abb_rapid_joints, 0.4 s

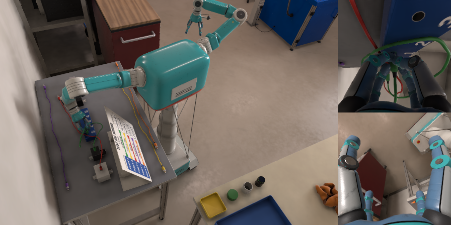R joints 69 108 -42 129 121 -99 -45, 283 -392 318, 0 0 -100, 0 100 0, 126, tips 0 -73 123, 72 0 123, 0 72 123, -72 0 123. L joints 51 115 -104 109 -76 76 -48, 57 596 65, -65 -10 -76, 58 -70 -41, 9, tips 0 3 121, 9 0 124, 0 -19 123, -17 0 123. Torso joints 487. Base. Camera -940 756 1419, 48 -39 -78, -57 -82 6
T_ROB_R: MoveAbsJ [69.5,108.3,-42.0,128.8,120.9,-98.5,-45.4], vmax, fine, tool0;
T_ROB_R: g_MoveTo 126.1;
T_ROB_R: Set_thumb [0.0,-72.6,123.2];
T_ROB_R: Set_index [72.4,0.0,123.3];
T_ROB_R: Set_middle [0.0,72.4,123.3];
T_ROB_R: Set_ring [-72.4,0.0,123.3];
T_ROB_L: MoveAbsJ [51.0,114.8,-104.2,109.4,-75.5,76.5,-47.7], vmax, fine, tool0;
T_ROB_L: g_MoveTo 8.7;
T_ROB_L: Set_thumb [0.0,3.5,121.2];
T_ROB_L: Set_index [9.4,0.0,124.2];
T_ROB_L: Set_middle [0.0,-18.7,123.1];
T_ROB_L: Set_ring [-16.6,0.0,122.6];
Set_torso [487.3];
Set_base [0.0,0.0,0.0];

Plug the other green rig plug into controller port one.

T_ROB_R: MoveAbsJ [69.5,108.4,-42.0,128.8,120.9,-98.5,-45.5], vmax, fine, tool0;
T_ROB_R: Set_index [72.3,0.0,123.3];
T_ROB_L: MoveAbsJ [52.8,116.0,-101.2,109.3,-74.9,81.5,-47.1], vmax, fine, tool0;
T_ROB_L: g_MoveTo 43.3;
T_ROB_L: Set_thumb [0.0,24.2,122.1];
T_ROB_L: Set_index [25.6,0.0,123.0];
T_ROB_L: Set_middle [0.0,-35.9,122.1];
T_ROB_L: Set_ring [-34.1,0.0,122.5];
